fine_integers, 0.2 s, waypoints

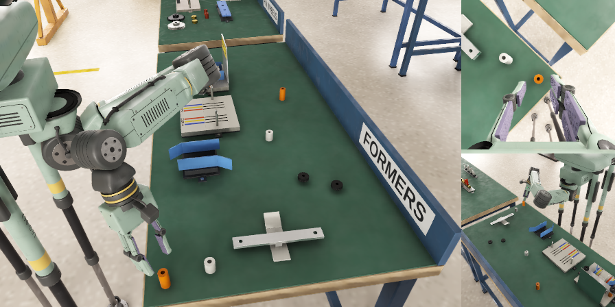R 406 -309 89, 20 -25 -95, -78 -63 0, 45. Base. Camera 487 -764 687, 14 77 -63, 98 -21 -4
40571,-30897,8948,26793,-12820,4403,4455,0,0,0

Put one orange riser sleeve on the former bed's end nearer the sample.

40642,-30967,8548,26796,-12823,4401,3256,-2,-1,0
